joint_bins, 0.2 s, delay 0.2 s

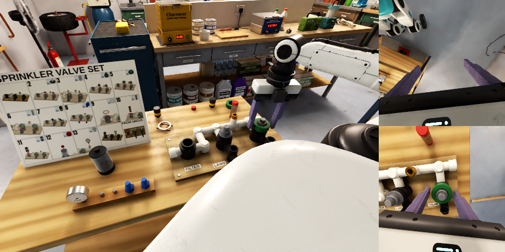R joints 90 117 -89 111 91 -91 -137, 221 -581 83, 0 0 -100, -76 -65 0, 68. L joints 2 123 19 95 126 -105 15, 346 440 338, 0 0 -100, 0 100 0, 128. Torso joints 371. Base. Head -50 42. Camera 124 -64 487, 48 -57 -67, -77 -64 0

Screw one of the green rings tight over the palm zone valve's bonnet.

128 128 128 128 128 128 127 94 128 128 128 128 128 128 128 255 128 128 128 128 128 128
